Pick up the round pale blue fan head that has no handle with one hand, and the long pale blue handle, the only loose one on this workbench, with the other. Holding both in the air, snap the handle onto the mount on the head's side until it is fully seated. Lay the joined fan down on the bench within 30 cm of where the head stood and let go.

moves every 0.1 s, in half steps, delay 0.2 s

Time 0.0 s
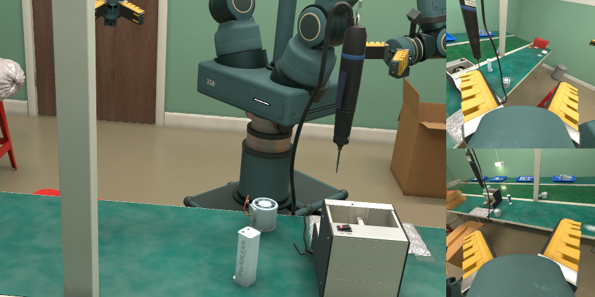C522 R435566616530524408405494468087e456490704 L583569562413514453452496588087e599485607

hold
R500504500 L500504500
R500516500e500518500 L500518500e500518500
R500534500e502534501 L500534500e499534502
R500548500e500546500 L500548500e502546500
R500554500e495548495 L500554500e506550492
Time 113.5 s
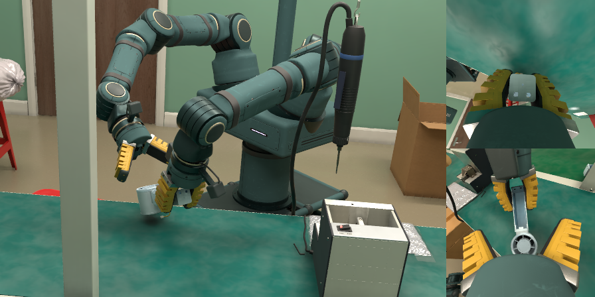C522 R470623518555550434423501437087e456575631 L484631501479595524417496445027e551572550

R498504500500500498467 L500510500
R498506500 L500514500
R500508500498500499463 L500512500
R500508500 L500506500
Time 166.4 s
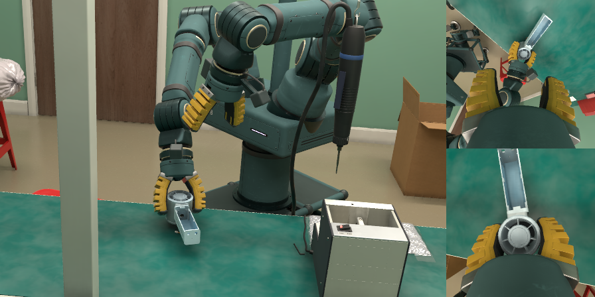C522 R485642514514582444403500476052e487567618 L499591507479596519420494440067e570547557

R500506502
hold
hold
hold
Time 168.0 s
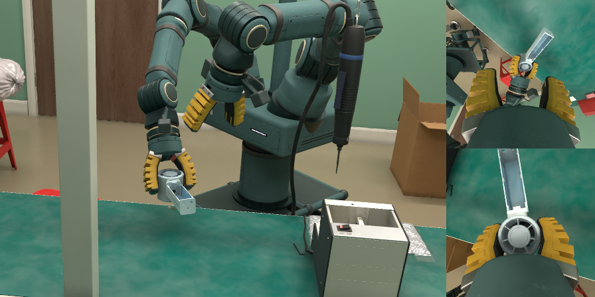C522 R479630518524575438406503467052e475559625 L499591507479596519420494440067e570547557

R471482507481482490500
R471482507481482490500 L498500500
R471482507481482488500 L494498499505498503500
R473484509481482488500 L485494499508496506500
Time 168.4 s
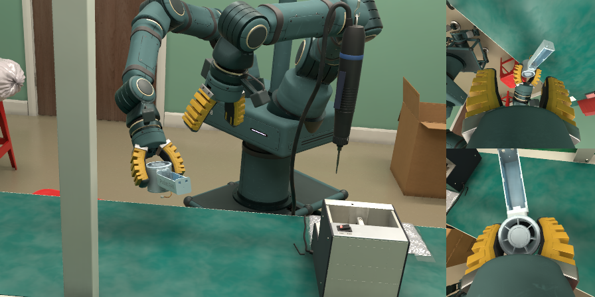C522 R473627520537564433411505454052e461564630 L499591507479596519420494440067e570547557

R471484507481482488500 L475490500515492511500
R473482507481482488500 L465488500520490514500
R471482507481482490500 L459488500525488517500
R471484507481482490500 L457486500527488518500
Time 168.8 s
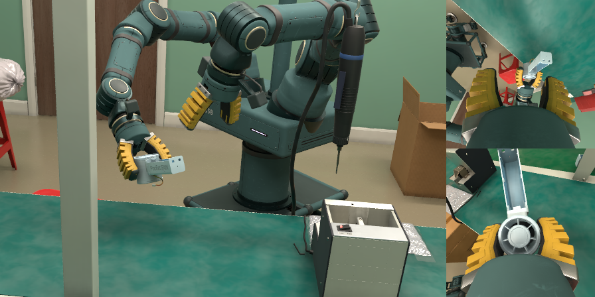C522 R467623521551551431418504443052e452572635 L496589507474594523423494437067e567549556

R473484509483484488500 L455484501527488518500e464546486
R477484508483484490500 L457488500525488519500e468550485
R481488505488488493500 L461496501522488515500e472546488
R486494503493492496500 L467504500517490512496e477538491
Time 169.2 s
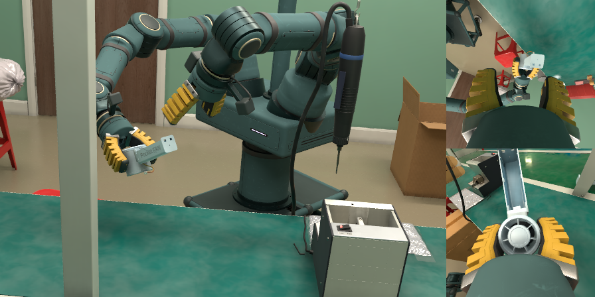C522 R462620522562540432425502433052e449580636 L488587507462585536428497431067e560557553

R494496501495496497500 L475516500510496508500e484530494
L480526501505498505500
R500500500 L484530502
L486530501500500500496
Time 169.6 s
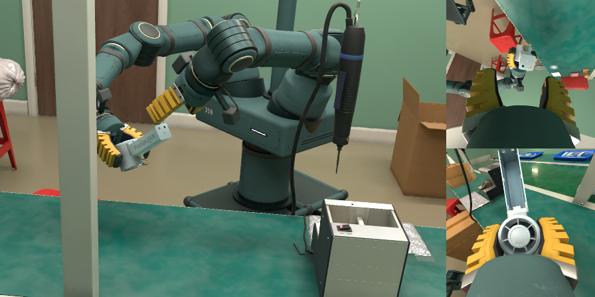C522 R458617524569531434431500428052e449585635 L480587507451575545434501425067e555565551

L490522500
L494514499
L498508500
hold
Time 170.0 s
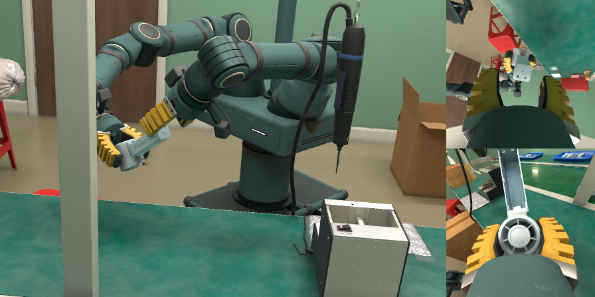C522 R458617524569531434431500428052e449585635 L477593507450574545434501425062e554568550

hold
hold
L497504503
L491512506
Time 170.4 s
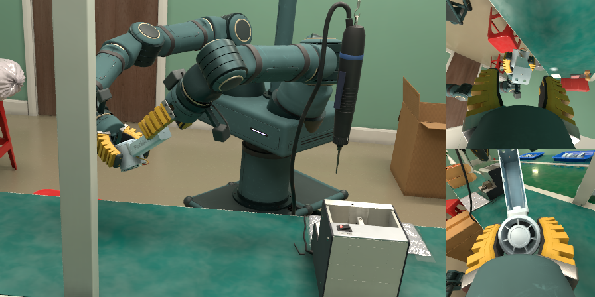C522 R458617524569531434431500428052e449585635 L477594507450574545434501425062e554569550

L488520509
L484526512500498502500
L483526514
L483526514500500502500
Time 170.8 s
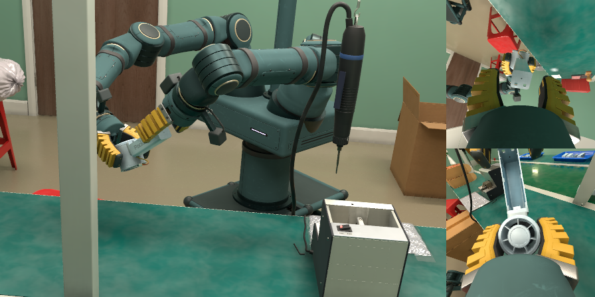C522 R458617524569531434431500428052e449585635 L475597508450574545434501425062e554570550

L486520512
L490516509502500501500
L495508505
hold
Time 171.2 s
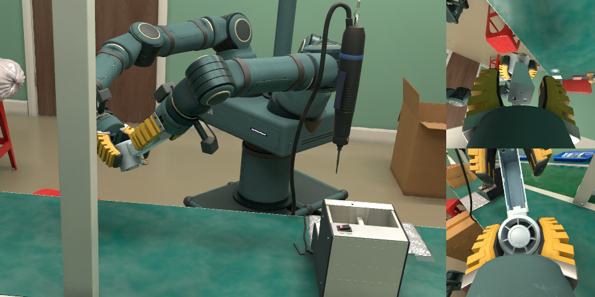C522 R458617524569531434431500428052e449585635 L472602511449573545434500425062e556572549

hold
L502500500498500500460
L500500500500500500460
L500500500500500500460
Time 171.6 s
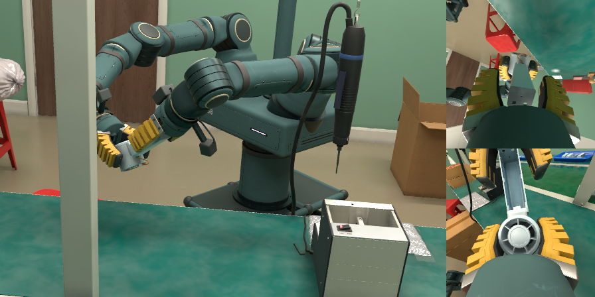C522 R458617524569531434431500428052e449585635 L471603512448573546434500425062e556573549

L500500500500500500460
L500500500500500500464
L500500500
hold
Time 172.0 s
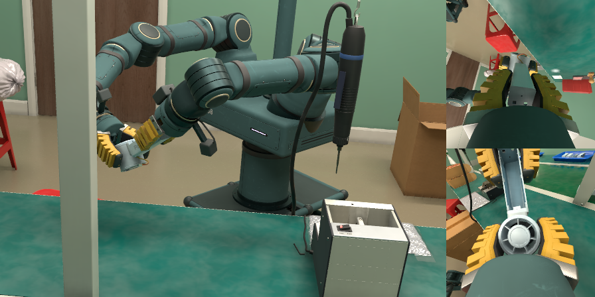C522 R458617524569531434431500428052e449585635 L471603511448573545434500425028e556573549

hold
hold
hold
R502498500500500502500 L498500500498500499500
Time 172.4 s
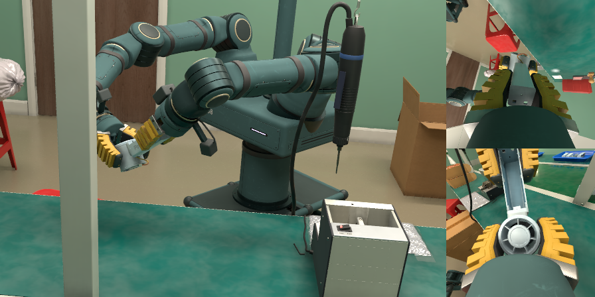C522 R458618524569531434431500428052e449585635 L471603511448573545434500425027e556573549

R500498500503500503500 L498498500497500497500
R500498502505500505500 L499496502495500495500
R499500502508500506500 L499496502492498494500
R499502502508500508500 L496494501492498492500
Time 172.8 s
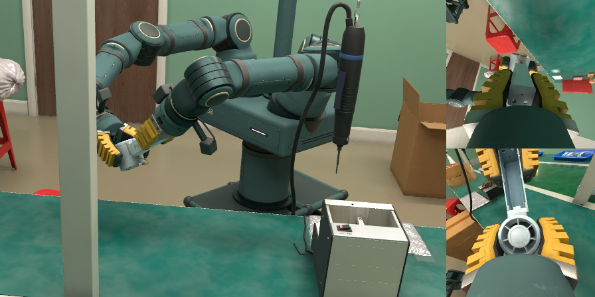C522 R458617524569532434431500428052e449585635 L471602511449574545434500425027e556572549

R498502500508500508500 L498494500492500492500
R498500500508500508500 L498494500492498492500
R499500502509500510500 L498494500492498494500
R499498502509500510500 L498494500492500494500
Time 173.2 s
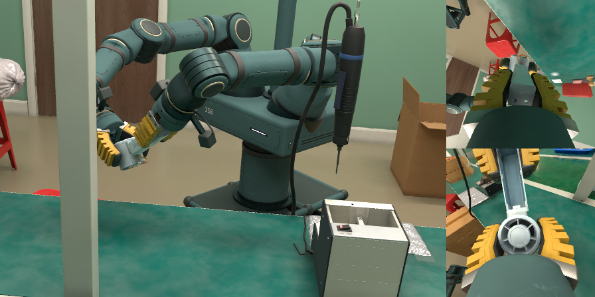C522 R458617524567538436431500428052e450583634 L471601512453578541434500425027e555570550

R499500502508500508500 L498494500492500492500
R500500502508500506500 L498496500492498494500
R500500502505500505500 L498496500495498495500
R500500500503500503500
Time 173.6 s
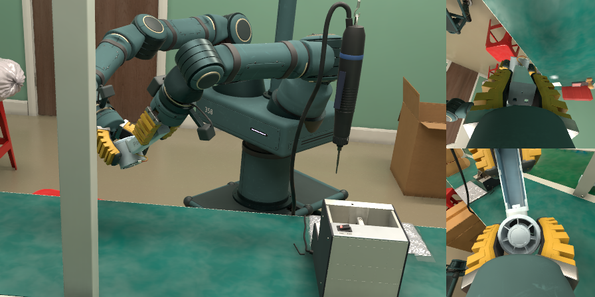C522 R457617525565544438431500428051e451580634 L470600512457582537434500425027e554567551

L498498499498500499500
L500500500
hold
R500500500502500501500
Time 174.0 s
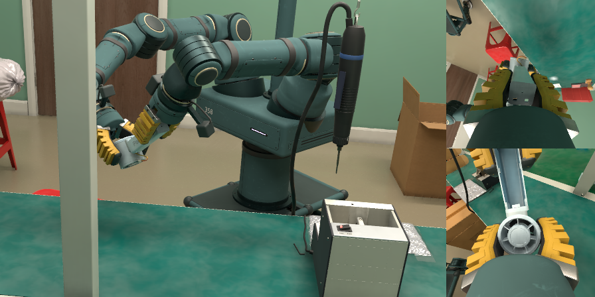C522 R457617525564546439431500428051e451579634 L470600512458583536434500425027e553566551

hold
R500500500502500501518
hold
hold
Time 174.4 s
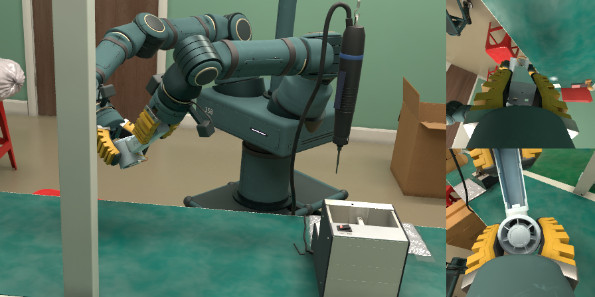C522 R457617525564546439431500428051e452579634 L470600512458583536434500425027e554566551

hold
R500500500500500500500
R502500500497500497500
R502500500494500491500
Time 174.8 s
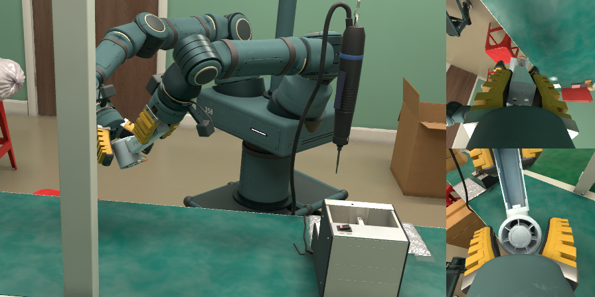C522 R457617525564547439431500428073e452579633 L470600512458584535434499425026e554566551

R501498498488502486500
R503496497483502481500
R503496497479502481500
R503496495478502479500
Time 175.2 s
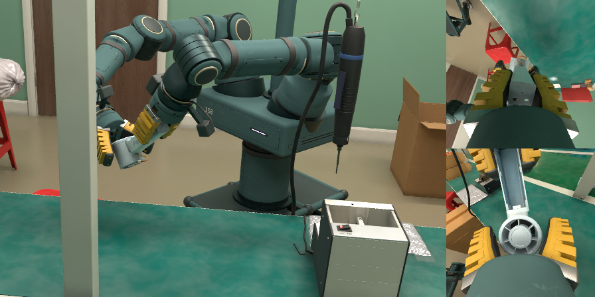C522 R458617524566539436431500428073e450581634 L470600512458584535434499425026e554566551

R503496495478500479500
R503498497478500477500
R501498498481502480500
R501498498486502485500
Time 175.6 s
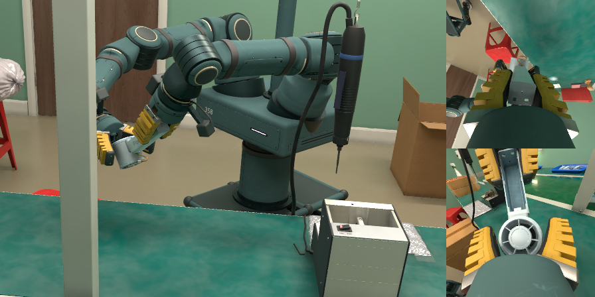C522 R458616523570518431430500428073e448588636 L470600512458584536434499425026e554566551

R501496498492500492500
R502500500497500495500
hold
hold
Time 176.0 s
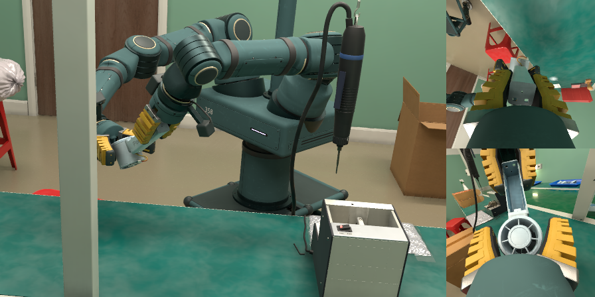C522 R459615523571505430430500429073e448594636 L470600512458584536434499425026e554566551

hold
R500500498
R500500498500500500460
R500500498500500500460
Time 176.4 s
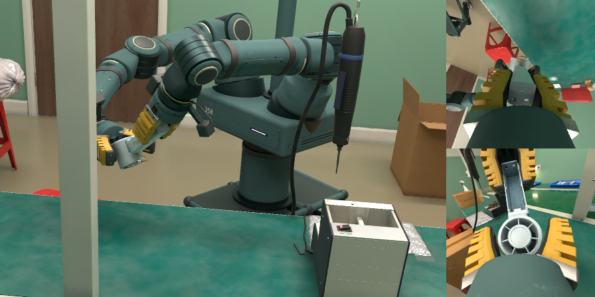C522 R459615523571504429429501429073e448595636 L470600512458584536434499425026e554566551

R500500500500500500460
hold
R498500500500500500460
R498500500500500500490
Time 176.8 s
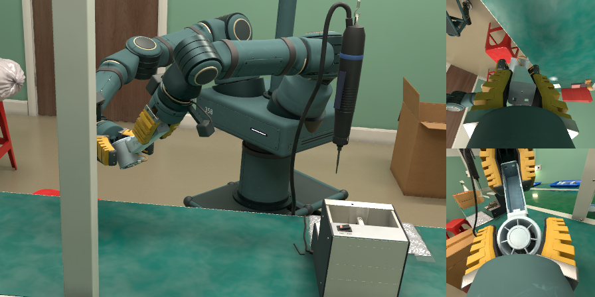C522 R459615523571504430429501429059e449595636 L470600512458584536434499425026e554566551

R498500500500500500490
R498500500500500500490
hold
hold
hold
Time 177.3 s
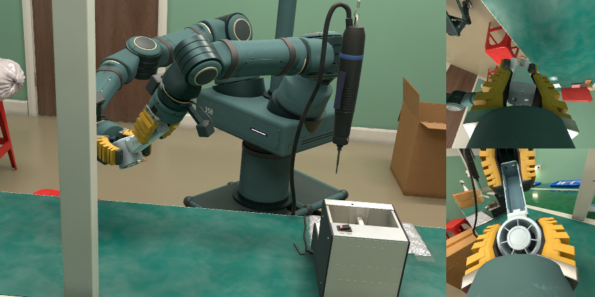C522 R459615522571504430430500429050e449595635 L470600512458583536434499425026e554566551

hold
R497502503 L503496497
hold
R493504506 L507494494
R491508506 L508492492
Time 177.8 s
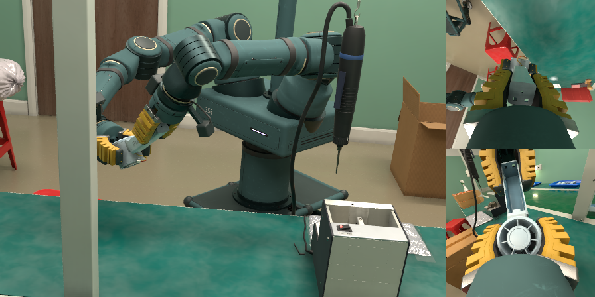C522 R459615522571504430429500429050e449595635 L470600512458583536434499425026e554566551

R489508507500500502500 L508490490
R490508509 L510488489
R488510509501500504500 L510486491498498499500
R488510509 L510486491495498497500
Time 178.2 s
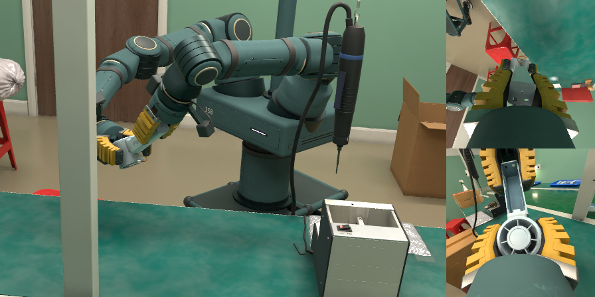C522 R459615522571505429429500429050e449594636 L470600512458583536434499425026e553566551

R486510510503500503500 L508486490495498495500
R486510510505500505500 L508484490
L510484489495500497500
R488512511 L510484489495500497500
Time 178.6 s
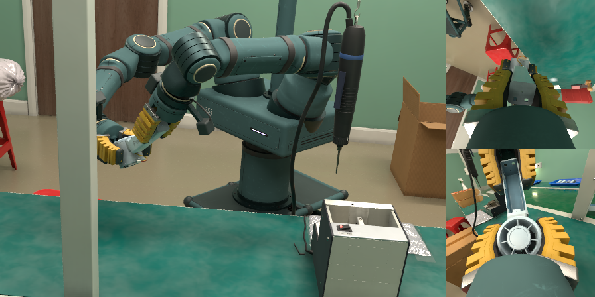C522 R459615523571507429429500429050e448594636 L470600512460585535434500425026e553565551

R486512512503500503500
hold
hold
R488510509500498500500
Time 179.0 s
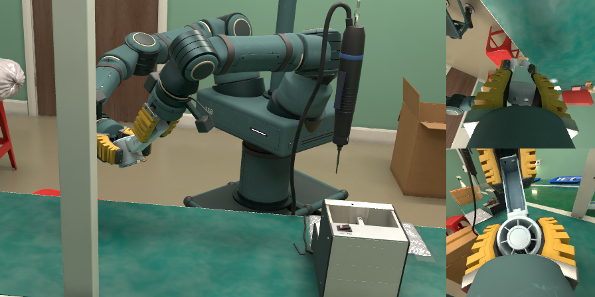C522 R459615523570509429429500429051e448592636 L470599512461586534434500425026e552565552

L510486489
hold
hold
R488512509500500500500 L510486489496500501500
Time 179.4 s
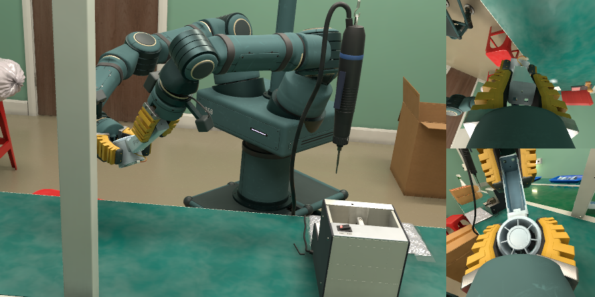C522 R459615523571510430430500429050e448592636 L470599512461586534434500425026e552564552

R488512509502500501500 L508484492496500499500
R488510511505500503500 L506482492493500496500
R488510509505500505500e491502506 L505482495493500496500
R488512509506498507500 L505482495493500496500
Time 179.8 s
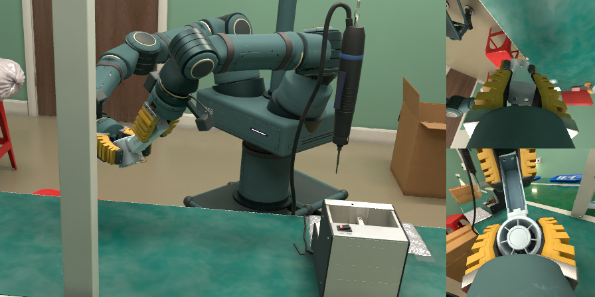C522 R459615523570511430429500429050e448592636 L470599512462587533434500425026e552564552

R490512509508498506500 L505484495492500494500
R490510509508500506500 L503482495492500494500
R490508509508500508500 L503482495491500496500
R492510508508500508500 L503484495491500496500
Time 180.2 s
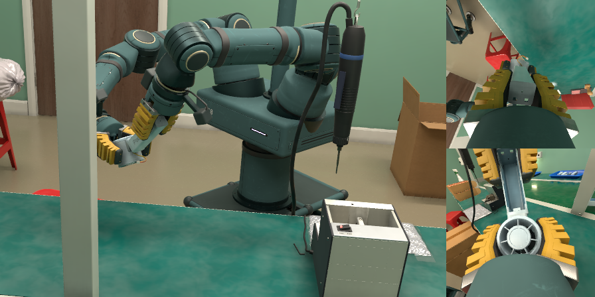C522 R458615523570516430429500429051e447591637 L470598513466589529434500425026e551562552

R493508506508498508500 L503486495492500494500
R491508506508498506500 L501486498492500494500
R493506506508500506500 L501486498490500494500
R495506505508500506500 L503488497490500494500
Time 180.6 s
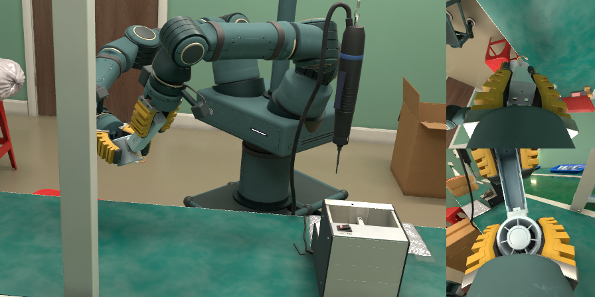C522 R458615523569521431429499429051e447588637 L469597513469592526434499425026e550560553

R495506505508500506500 L502488500493500496500
L501490498495500497500
hold
hold
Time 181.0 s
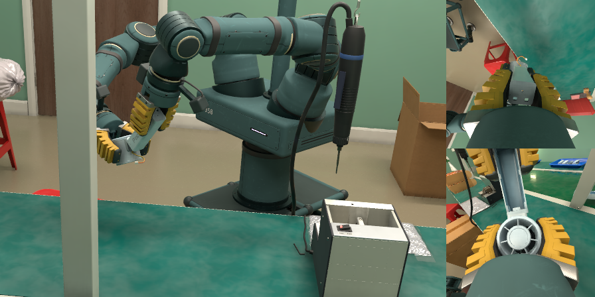C522 R458615524568526432429499429051e447586637 L469597514473594522434498424026e549558554

R497506503502498501500 L503492497498500500500
R497504503503498503500 L503490497498500499500
R497504503505500503500 L501490498495500497500
R497502503505502505500 L500490500495500495500
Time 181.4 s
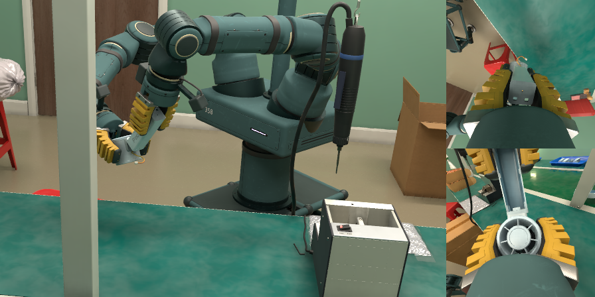C522 R457615524568528432430499429051e447585636 L469596514474594521434498425026e549558554

R497502505506500507500 L500490500493500496500
R497500503506500507500 L500490500493500496500
R497500503508500506500 L500492500492500494500
R497502503508500506500 L498494500494500493500
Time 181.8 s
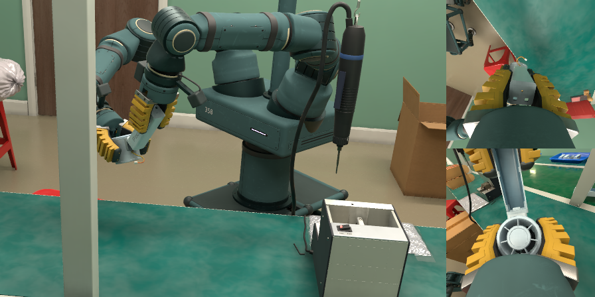C522 R457615524567532433429499429051e447583637 L468596514476595518434498425026e548557555

R497502503506500507500 L497496503494500493500
R499502502506500507500 L497498503492500494500
R499500502508502506500 L497500503492500494500
R500500502508502506500 L495500505494500493500
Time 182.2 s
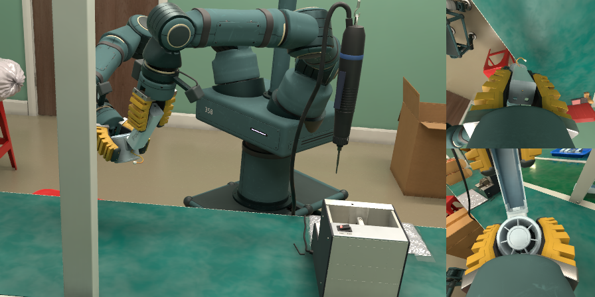C522 R457615524566536434429499429051e448581636 L468595515480597515434498425026e546556556

R498498500506500507500 L495502505494500493500
R500498500506500507500 L493502506494498493500
R502496500508500506500 L495504505495498495500
R502496500508500506500 L494504508495500495500
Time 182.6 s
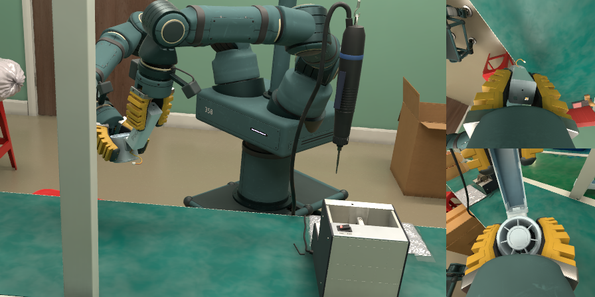C522 R456615525564541435429499429051e448579636 L467595515484598511434497425027e545554557

R501496498506502507500 L494506508494500493500
R501496498506502507500 L492506508494500493500
R504494499506500507500 L492508508494500493500
R505492497505500505500 L494508508495500495500
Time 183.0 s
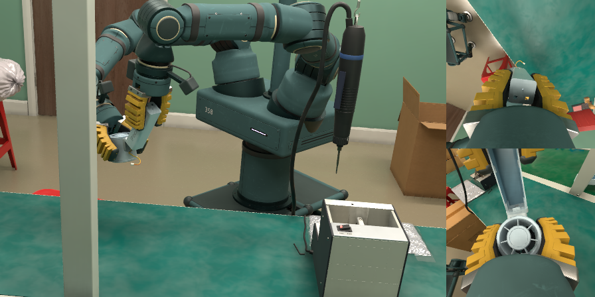C522 R456615525562546437429499429051e449577636 L466595516488599506434497425027e544553557

R505492497505502505500 L494508508497500497500
hold
L493508506500500498500
hold
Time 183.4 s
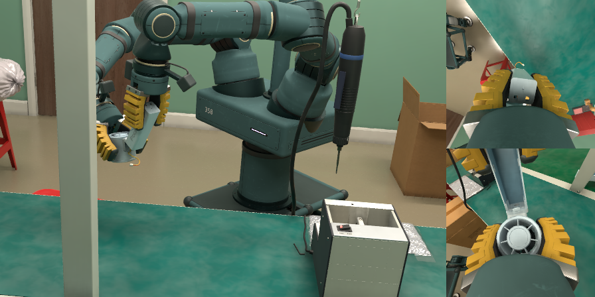C522 R455615526560551438429499429051e450576635 L466595516491600503434496425027e543552558

hold
hold
L494508508
R507492494500500502500 L490506511
R507492496503500503500 L488504511
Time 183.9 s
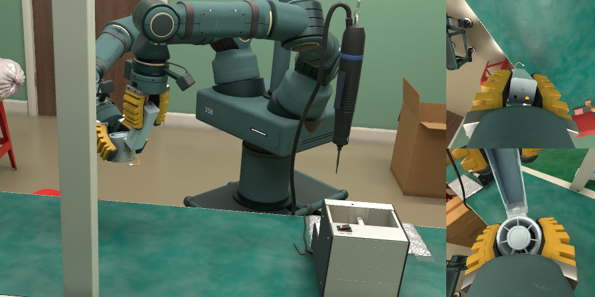C522 R455616526560551439429499429051e450575635 L466595516491600503434496425027e542552558

L487504514
R509492494503502503500 L485502514
R511492493503502505500 L485502516502500501500
L485502516
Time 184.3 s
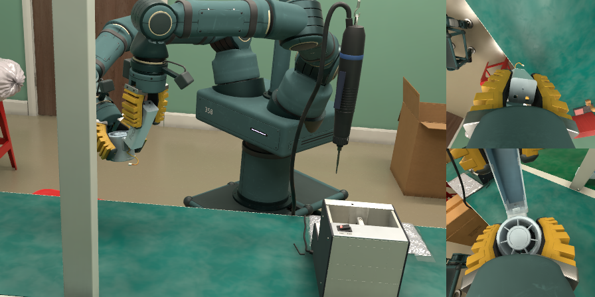C522 R455615526560552440430499429051e450575635 L465595517492600502434496425027e542552559

R513492493503500505500 L484502518
R511494493505500505500 L482502519
R513494493506500507500 L482504519
L484504518
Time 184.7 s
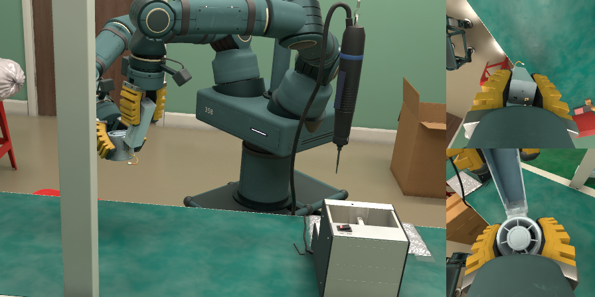C522 R454615527559554440429498429051e451574635 L464594518492600501434496425027e541551559

R513492493503502505500 L485504516
L487506514
hold
hold
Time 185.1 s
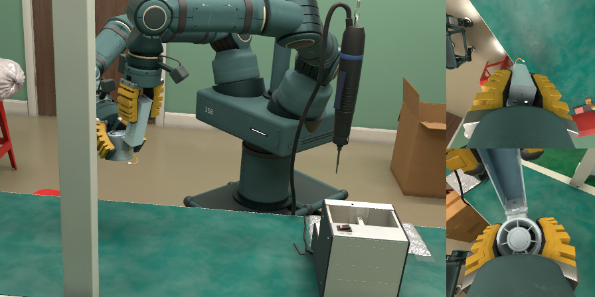C522 R454615527557557441429498429051e451573635 L463593519492600501434496425027e540551560

hold
L492508510
hold
hold
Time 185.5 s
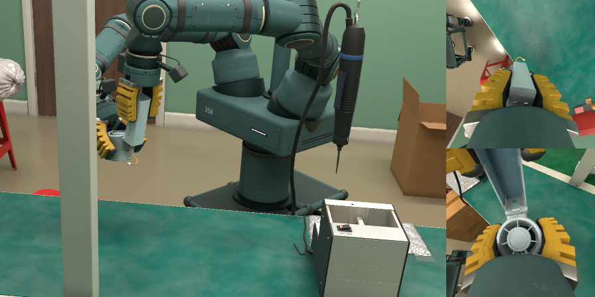C522 R454615527556558441429498430051e451572635 L462593519492600502434496425027e540551560

L492508508500500500500
L492508508500500498500
L492508508497500497500
hold
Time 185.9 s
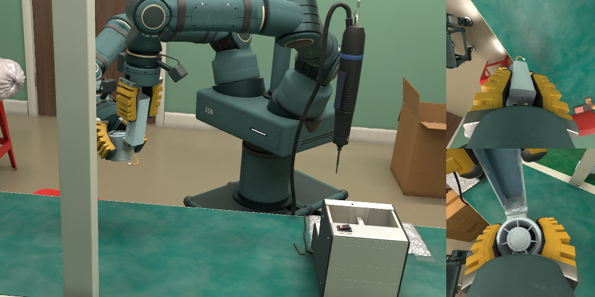C522 R454615526556558441429498430051e452572635 L462593520492600501434496425027e540551560

L492508508500502498500
L493504506
L492502508
L492502508500500502500
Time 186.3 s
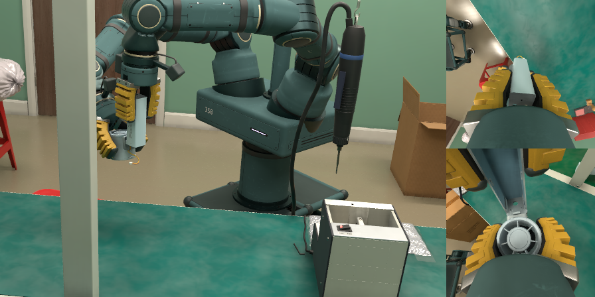C522 R455615526556558441429498430051e452572634 L461594520495600499434496425027e538551561

L492500508
hold
hold
hold
